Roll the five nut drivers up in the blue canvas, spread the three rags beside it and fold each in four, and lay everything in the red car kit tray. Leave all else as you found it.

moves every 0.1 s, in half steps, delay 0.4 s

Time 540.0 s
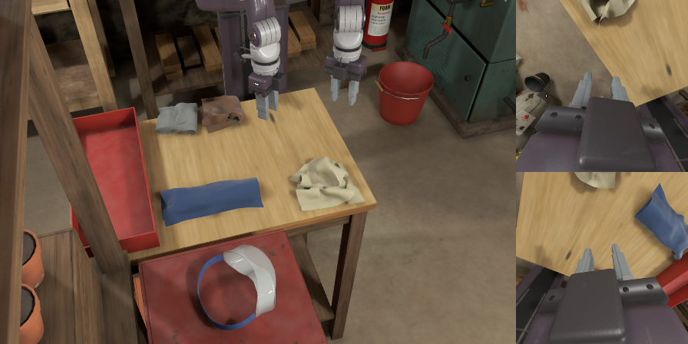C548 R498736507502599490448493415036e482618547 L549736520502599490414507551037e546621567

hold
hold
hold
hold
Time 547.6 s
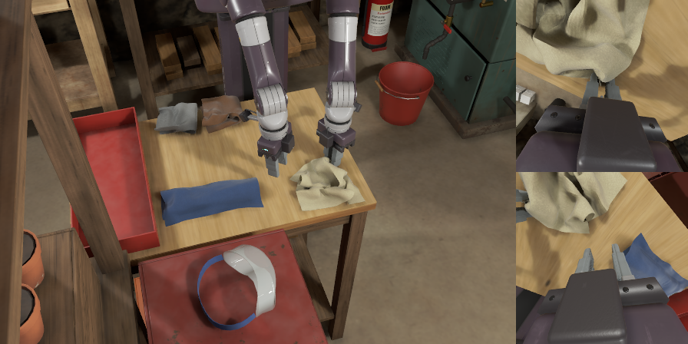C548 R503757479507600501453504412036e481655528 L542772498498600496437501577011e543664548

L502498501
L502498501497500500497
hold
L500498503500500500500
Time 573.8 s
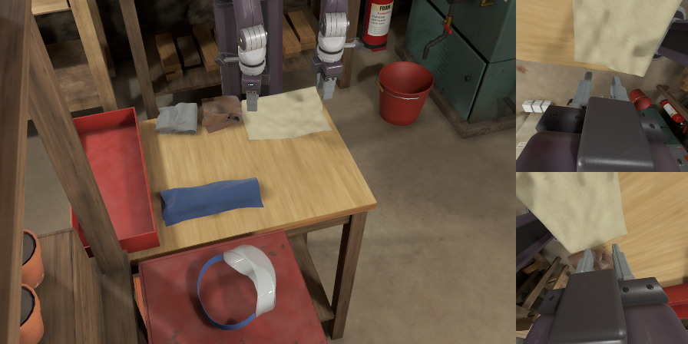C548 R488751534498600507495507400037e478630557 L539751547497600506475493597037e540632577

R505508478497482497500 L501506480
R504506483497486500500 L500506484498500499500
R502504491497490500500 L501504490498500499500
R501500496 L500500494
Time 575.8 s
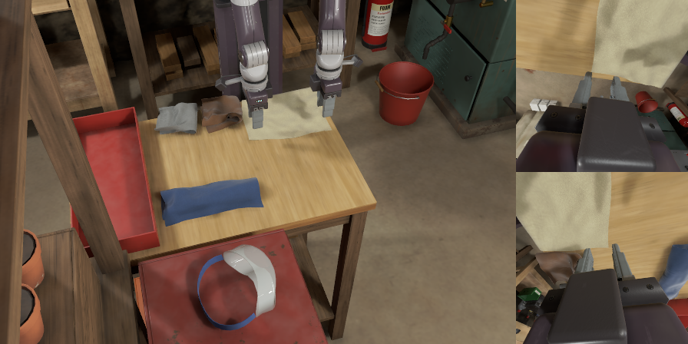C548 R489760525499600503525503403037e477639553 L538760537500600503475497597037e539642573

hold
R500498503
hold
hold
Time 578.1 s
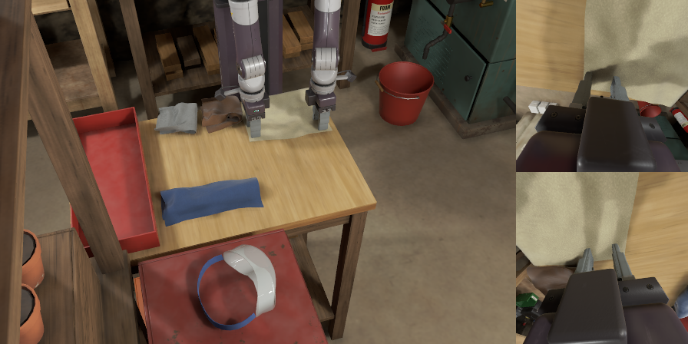C548 R487772530500600500525500403037e479649551 L537772538500600500475500597037e537654571

R509500486500496500500 L506500492500498500500
R508500488500496500500 L507500495500496500500
R508500488500496500500 L505500497
R506500490 L504500498500498500500
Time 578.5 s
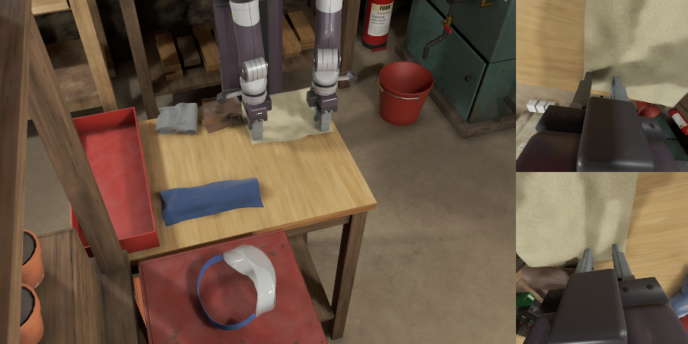C548 R489772527500600500528500404037e479650551 L538772537500600500473500596037e538654570

R505500491500498500500 L504500498
hold
hold
R500500500 L500500500
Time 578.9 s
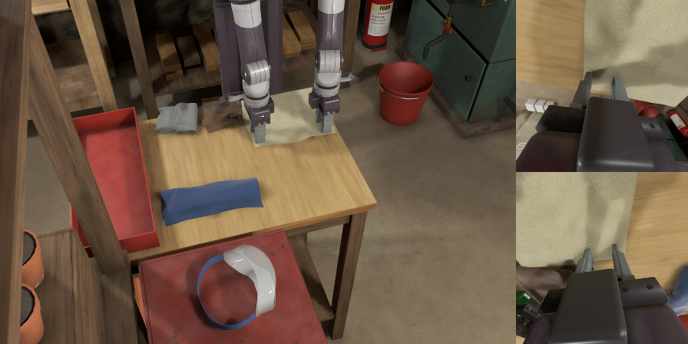C548 R490772524500600500530500405037e480651551 L539772536500600500471500596037e539655570

hold
hold
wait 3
R500492500 L502494501
R500486500 L502486501
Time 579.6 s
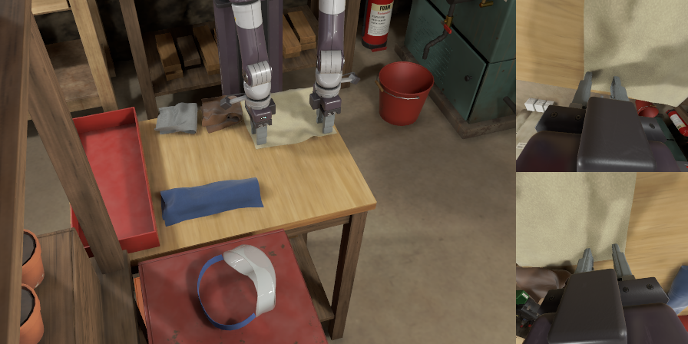C548 R491772523500600500531500405037e480652551 L539772535500600500471500596037e539655570

R500482500 L500482500
R500482500500502500500 L502482501
R499484492500506500500 L505484497502502501500
R499488483503510500500 L509488492502504501500
R500492479503512500500 L513492488502504501500
R501496477503512500500 L513496488503504500500
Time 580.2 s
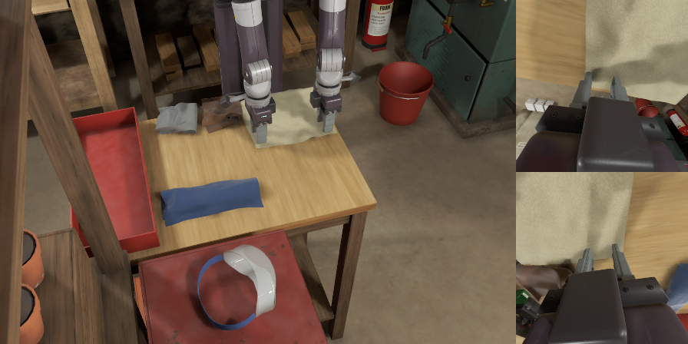C548 R491770523500600500531500405037e480650551 L540770535500600500471500596037e539653570

R501504483502510501500 L511502491503504500500
R501512490 L507510495
R500516494500502500500 L504514498500502500500
R500516497500502500500 L503516500
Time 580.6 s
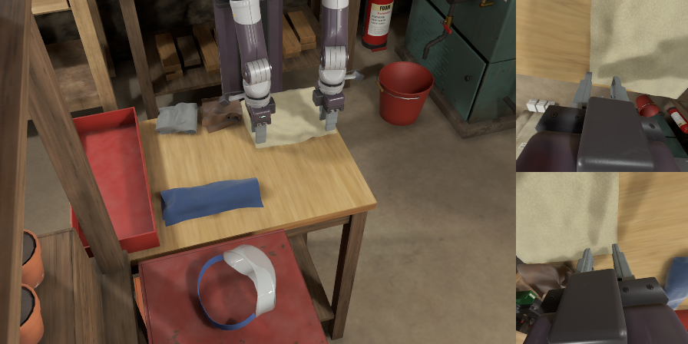C548 R491768519500600502525502403037e478650551 L541768533499600501473499596037e541652570

hold
hold
hold
hold
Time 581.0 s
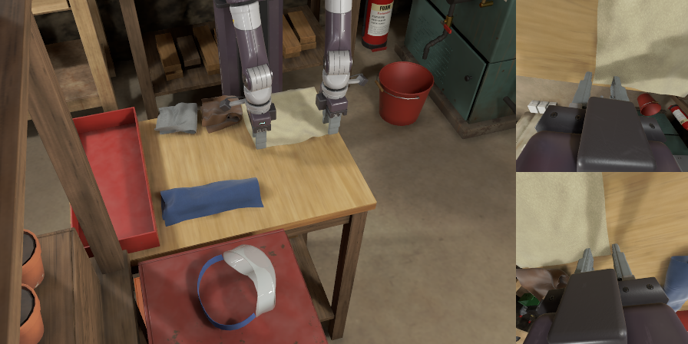C548 R491770516499600503520503402037e478654550 L543770531499600503475497597037e542656569

R499500502 L500500503
R499506502 L499506502
R500510503 L499512502
R500510503 L500512503
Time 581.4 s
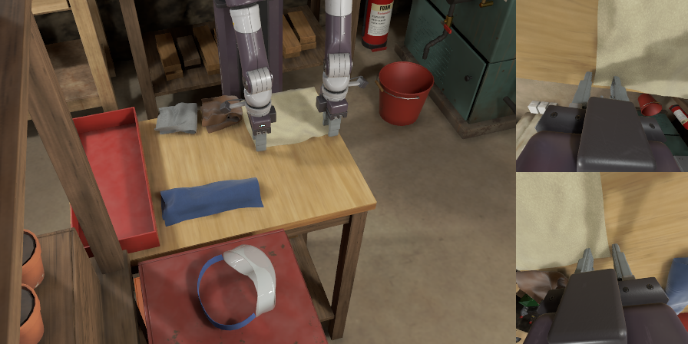C548 R491771516499600503520503402037e478655550 L543771531499600503475497597037e542657569

R500508503 L502508501
R500506503
hold
L500506503
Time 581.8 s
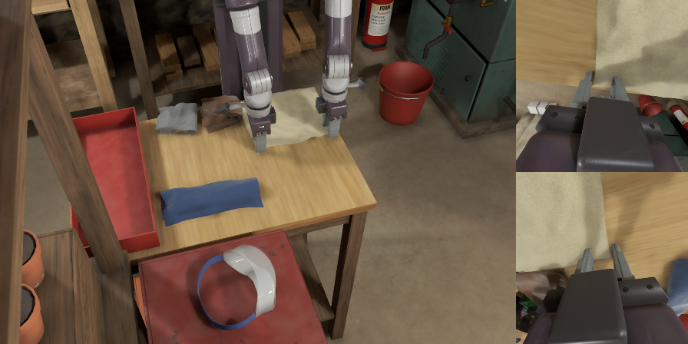C548 R491772516499600503520503402037e478656549 L543773531499600503475497597037e542658569

hold
R500504503 L500504503
hold
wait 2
L500506503
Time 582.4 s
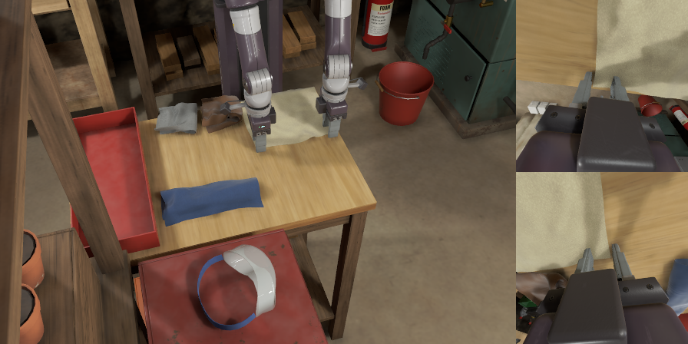C548 R491772516499600502520502402037e478657549 L543773531499600503475497597037e542659569

R500504503500500500495 L500506503500500500495
hold
hold
R500506503 L502504501
R500506503501500498496 L502504501499500502496
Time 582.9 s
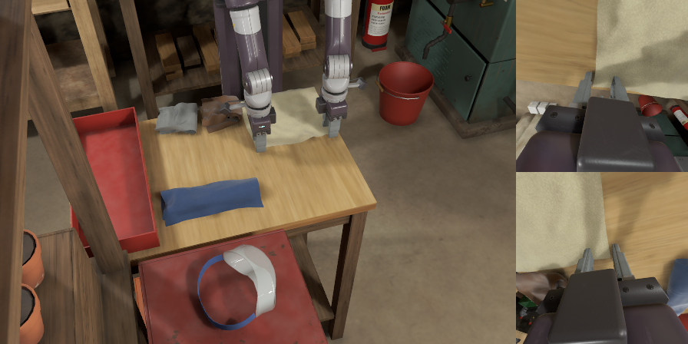C548 R491772516499600502520502402034e478656549 L543773531499600503475497597035e542659569

hold
R499504502500500500500 L500506500500500500497
hold
hold
R499506502
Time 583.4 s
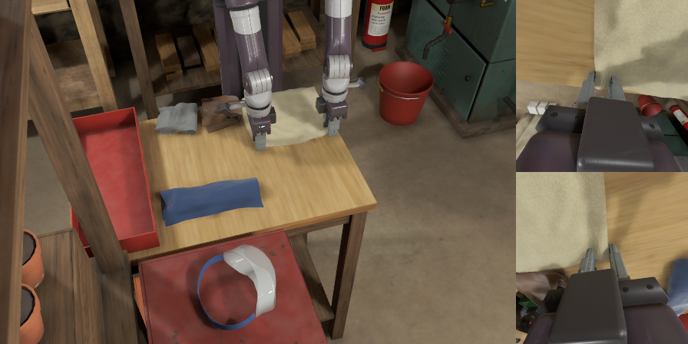C548 R491772516500600503520503402028e478657549 L543773531499600503475497597028e542659569

hold
hold
L500506503498502499503
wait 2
L500506503500500500497
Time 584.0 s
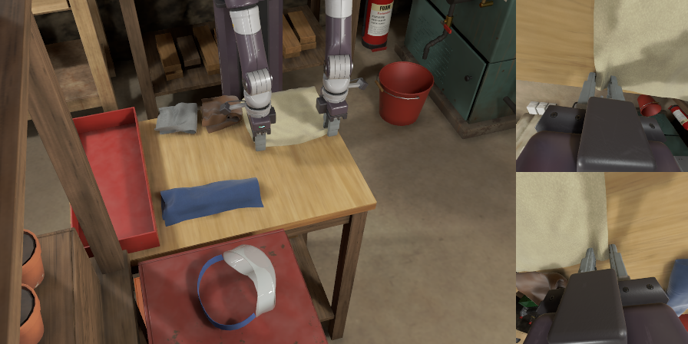C548 R491772516500600503520503402028e478657549 L543773531499600503475496597025e542659569

R499504502
L500506503500500500509
hold
R499506502
hold
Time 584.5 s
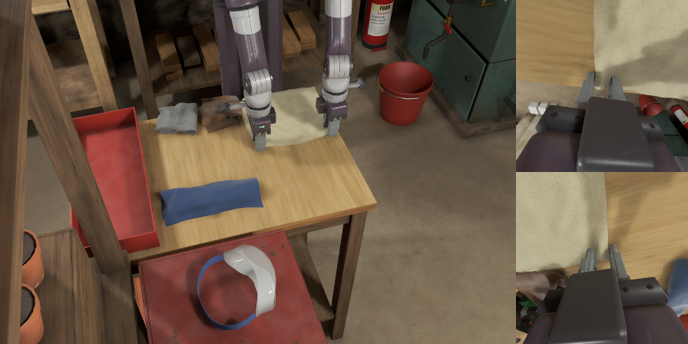C548 R491772516500600503520503402028e478657549 L543773531499600503475497597029e542659569

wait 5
R499504502
hold
R499506502
hold
hold
hold
hold
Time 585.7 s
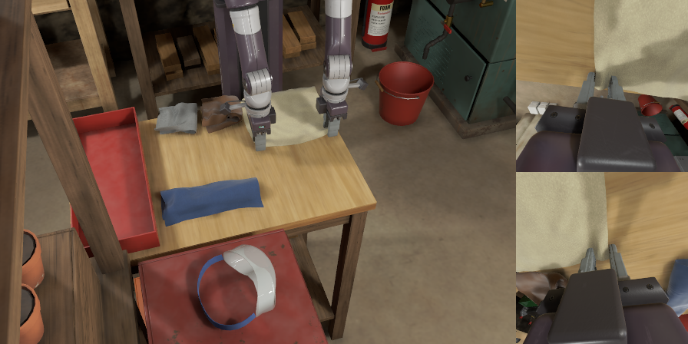C548 R491772516500600503520503402028e478657549 L543773531499600503475497597028e542659569

hold
hold
R499504502
hold
R499506502
hold
hold
hold
L500508503
hold
L500506503
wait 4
R499504502
hold
R499506502
hold
hold
hold
R499506502500500500495 L500506503500500500495
hold
hold
hold
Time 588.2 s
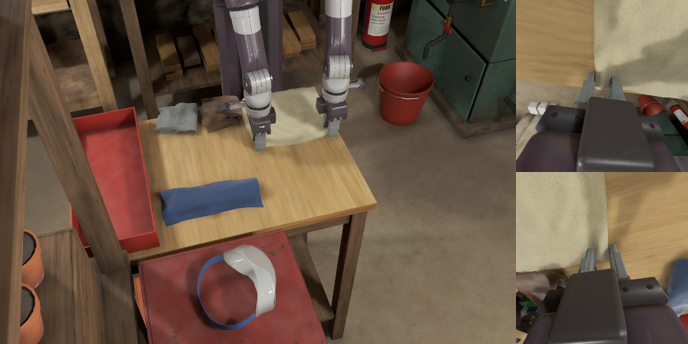C548 R491772516500600503520503402028e478657549 L543773531499600503475497597028e542659569

hold
hold
R500504500500500500496 L500508503497500500496
L500506503
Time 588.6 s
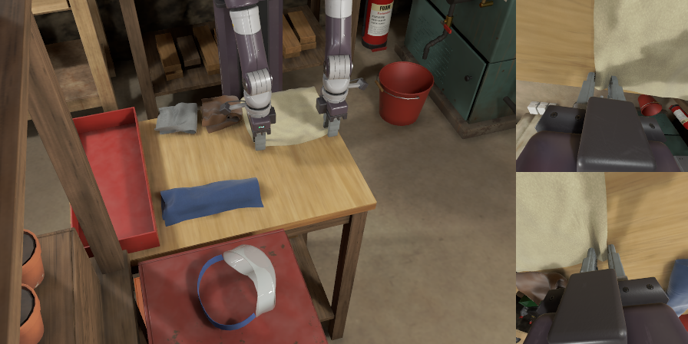C548 R491772516500600503520503402023e478657549 L543773531499600504475496597023e542659569

R500506500498500499497 L500506503500500500497
hold
R500506503500500500497 L499506502500500500497
hold
